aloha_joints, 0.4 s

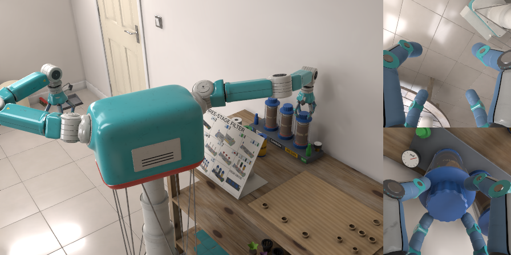R joints 111 135 -132 64 -78 78 127, 69 -812 221, 0 0 -100, 100 -2 0, 58, tips 0 -35 123, 36 0 123, 0 36 123, -36 0 123. L joints 76 79 -53 125 -73 98 -31, 355 294 346, 0 0 -100, -9 -100 0, 80, tips 0 46 123, 47 0 123, 0 -47 123, -46 0 123. Torso joints 581. Base. Camera -1408 338 1259, 80 -30 -52, -38 -92 -5
[1.326, 1.386, -0.925, 2.175, -1.281, 1.715, -0.537, 0.63, 0.000, 0.046, 0.123, 0.047, 0.000, 0.123, 0.000, -0.047, 0.123, -0.046, 0.000, 0.123, 1.936, 2.363, -2.312, 1.123, -1.354, 1.359, 2.215, 0.46, 0.000, -0.035, 0.123, 0.036, 0.000, 0.123, 0.000, 0.036, 0.123, -0.036, 0.000, 0.123, 0.581, 0.000, 0.000, 0.000]

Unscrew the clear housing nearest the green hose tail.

[1.327, 1.386, -0.925, 2.175, -1.281, 1.715, -0.537, 0.63, 0.000, 0.046, 0.123, 0.047, 0.000, 0.123, 0.000, -0.047, 0.123, -0.046, 0.000, 0.123, 1.893, 2.349, -2.313, 1.125, -1.311, 1.336, 2.547, 0.35, 0.000, -0.027, 0.123, 0.030, 0.000, 0.123, 0.000, 0.029, 0.123, -0.029, 0.000, 0.123, 0.581, 0.000, 0.000, 0.000]
